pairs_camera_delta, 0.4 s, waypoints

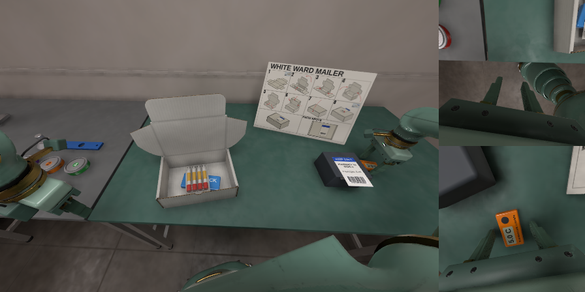R 600 70 588, 0 67 74, 20 -73 66, 72. L -333 147 340, 0 66 75, 97 18 -16, 40. Base. Head -16 48. Camera 503, 0 -67 -74

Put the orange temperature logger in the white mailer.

R: position x=+0 y=-1 z=+0 rotation rx=-0.1 ry=+0.0 rz=-0.1 grip=-32 | L: position x=+0 y=+0 z=+0 | base forward=+0 left=+0 turn_left=+0.0 | head pan=+0.1 tilt=+0.0
